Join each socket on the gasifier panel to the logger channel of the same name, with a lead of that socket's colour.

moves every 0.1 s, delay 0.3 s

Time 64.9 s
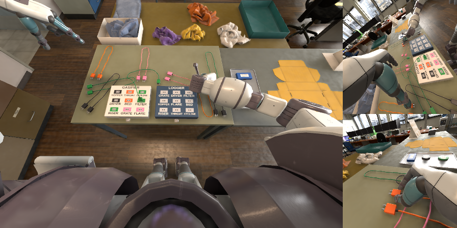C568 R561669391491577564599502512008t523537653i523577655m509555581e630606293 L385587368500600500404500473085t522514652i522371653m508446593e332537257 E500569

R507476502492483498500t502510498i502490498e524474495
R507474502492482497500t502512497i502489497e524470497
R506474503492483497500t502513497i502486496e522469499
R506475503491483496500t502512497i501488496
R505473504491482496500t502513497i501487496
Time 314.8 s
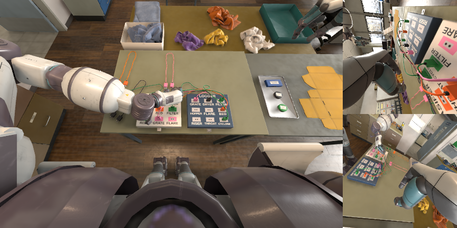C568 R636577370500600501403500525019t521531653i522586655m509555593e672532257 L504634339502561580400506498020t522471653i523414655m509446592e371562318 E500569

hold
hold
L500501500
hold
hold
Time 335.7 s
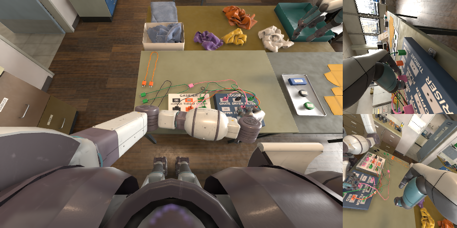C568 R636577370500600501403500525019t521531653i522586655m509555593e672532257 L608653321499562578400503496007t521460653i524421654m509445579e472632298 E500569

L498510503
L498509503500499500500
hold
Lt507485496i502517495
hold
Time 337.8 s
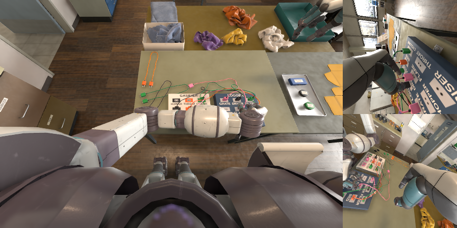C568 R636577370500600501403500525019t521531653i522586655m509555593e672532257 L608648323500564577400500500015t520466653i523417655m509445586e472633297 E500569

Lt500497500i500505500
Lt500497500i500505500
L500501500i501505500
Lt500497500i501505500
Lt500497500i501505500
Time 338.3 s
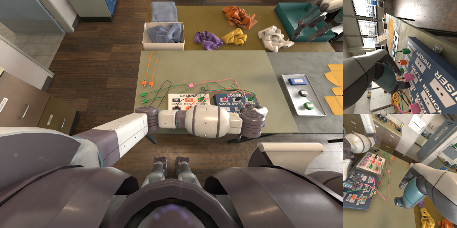C568 R636577370500600501403500525019t521531653i522586655m509555593e672532257 L609648323499564577400499500008t521463653i523422655m509446593e472632297 E500569

L500501500t500497500i500505500
L499504500t500497500i500505500
L499506500t500497500i501505500
L498508501t500497501i500501500
L497510501t500497500i500500499
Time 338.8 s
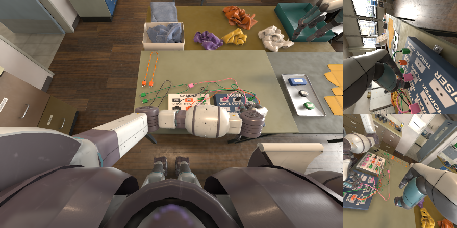C568 R636577370500600501403500525019t521531653i522586655m509555593e672532257 L609648323499564577400500500000t522458653i524430655m509446593e472632297 E500569

L496512501t500496500
L496513502t500495500
L496514503t500496500
L496513503t500496500i500502499
Lt501497499i501504499
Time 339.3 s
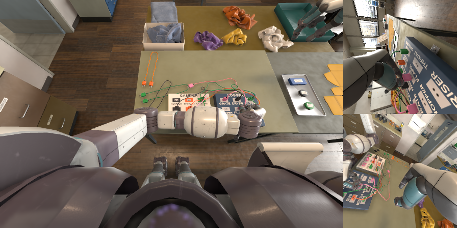C568 R636577370500600501403500525019t521531653i522586655m509555593e673532258 L608650323500564577400501500000t521453653i524428656m509446593e471633297 E500569

L497511503t501494498i502509498m500500497
Lt501490496i502514496m500501496
Lm500501496
Lm500500496
Lm500500496
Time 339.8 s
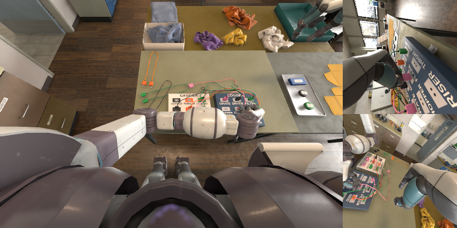C568 R636577370500600501403500525019t521531653i522586655m509555593e673532258 L608651323501564577400501500000t521450653i524428656m509446591e470634296 E500569

R499500502 Lt501491497
R493503504499502500500 L498508502t501498499i501507498m500501500
R484506506497503501500 L499505502t500510500i499495499m500500505
R471509510496504501500 L500502501500500501500t500518500i498487499m499499507e500498503
R459512513496505501500 L500498500500500500500t500518501i498485500m500500503e500498503
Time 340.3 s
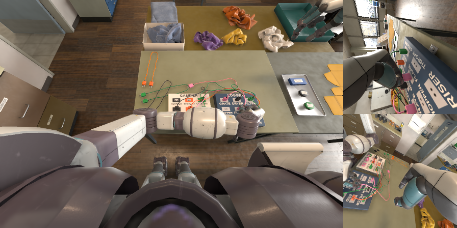C568 R635577370500600501403500526019t521531653i522586655m509555593e673532258 L608651323501564577400502500000t521450653i524428655m509447585e470634296 E500569

R453514514496505501500 L500489499498500500500i498485501m500499502e503497503
R452514513496505502500 L499479500497499500500t500504500i499494500m500499502e505495505
R452513513496506502500 L492467502496498500500i500500499e503492509
R452515513496506502500 L483460504494498500500i500502500e496484523
R452516514497505502500 L468465508494498500500e481482528
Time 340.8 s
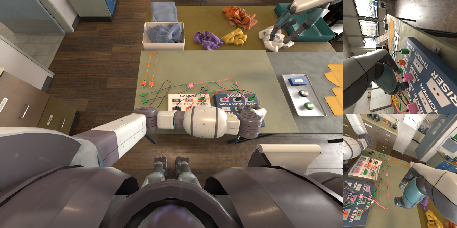C568 R618583374498600494405501533019t521531653i522586655m509555593e670531265 L608649322501564576400501500018t521469653i522414655m509446591e471633297 E500569

R451517515497505502500 L455475512494498500500e467494515
R450516514496506502500 L448483512494498500500
R451515513496506502500 L446486511494498501500
R452514513497505503500e485500529 L447486512495498501500
R453515513497505503500e484499530 L447486512495497500500
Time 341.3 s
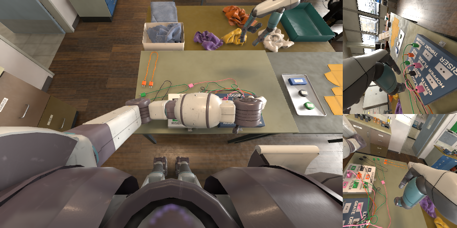C568 R589591382494599485410501543019t521531653i522586655m509555593e665531279 L592631325499572569400502497019t521469653i522414655m509445593e463628306 E500569

R453516514497506502500e483501530 L447487512494497500500
R452518514496506502500e481503531 L446488512494498501500
R452513514497505503500e479502530 L446486513494498501500
R452515513497505503500e478504530 L446487513494497500500
R453517513497506503500e477505530 L447487512494497500500
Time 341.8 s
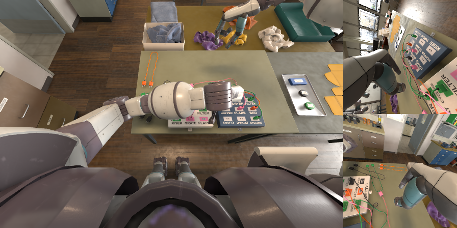C568 R565599388489597479414501551019t521531653i522586655m509555593e656532296 L566625330497578562400502494019t521469653i522414655m509445593e439627307 E500569

R453516513497506503500e475506530 L447487512494498500500
R453514514497505503500e474505528 L447486513494498500500
R453515514497505503500e472506528 L446487513494498500500
R452517513497506503500e471507528 L446487512494498500500
R452515513497506503500e470507527 L446486512495498500500
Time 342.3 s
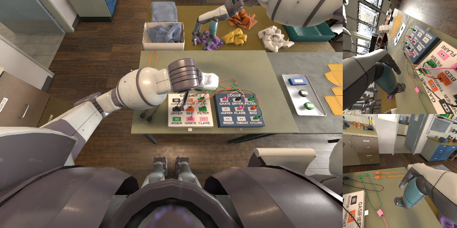C568 R536607396481594473420501560019t521531653i522586655m509555593e643534313 L535617337496585553400501490019t521469653i522414655m509445593e412621307 E500569

R453516513497505503500e468508526 L447487512495497500500
R453516514498505503500e467508524 L447487512494497500500
R453515513498506503500e466509523 L447487513494498500500
R453515513497506503500e466510522 L447487513494498499500
R453517513497506503500e464511521 L447487512494498499500
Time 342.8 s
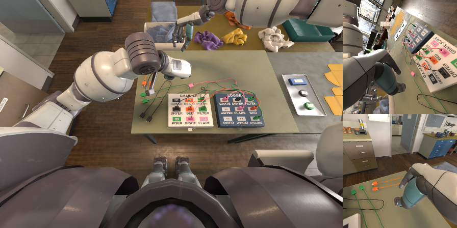C568 R509615403473591468426502567019t521531653i522586655m509555593e627537328 L506610343495590544401501486019t521469653i522414655m509445593e385609300 E500569

R455518513498506503500e464512518 L447487512494498500500
R461516512498506504500e469512514 L447486512495498500500
R469518509498505504500 L447487512495498499500
R481517505498504503500 L448488511494498499500
R491510504499504502500 L448486512494498500500
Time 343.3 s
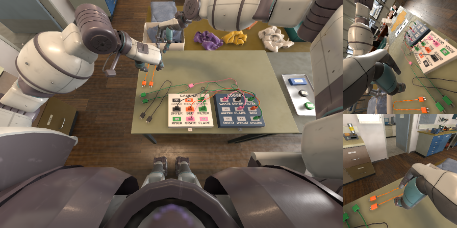C568 R483623410465587466433502574019t521531653i522586655m509555593e607543340 L477602349494594534401500483019t521469653i522414655m509445593e360593287 E500569

R497505502 L448486512494499500500
R500504500 L448487511495499499500
L447487511495498499500
L447487512494498500500
L447488512494498500500
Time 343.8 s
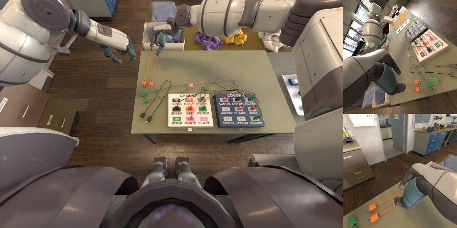C568 R475629412460585466438502578019t521531653i522586655m509555593e599548343 L451596354495597525402500481019t521469653i522414655m509445593e344575271 E500569

L447488512494498499500
L448487512494498499500
L448487512495498500500
L447488512495498500500
L448490511494498499500
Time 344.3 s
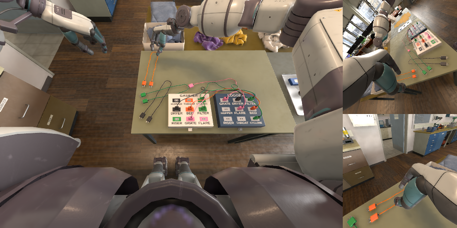C568 R475630412459585466438502578019t521531653i522586655m509555593e599549343 L422589359497599515403500478019t521469653i522414655m509445593e336563260 E500569

L454495510494498499500
L462501509495498500500
L475506507495498501500
R500500500 L487509504496499501500
L496507501
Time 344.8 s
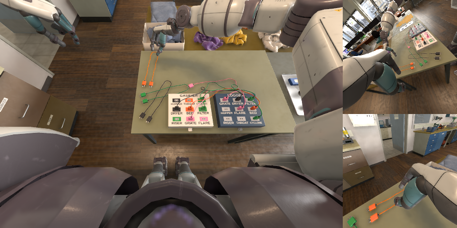C568 R475630412460585466438502578019t521531653i522586655m509555593e599549343 L392584366500600504403501474019t521469653i522414655m509445593e335558258 E500569

hold
hold
L500500500500500500500
hold
B499498500
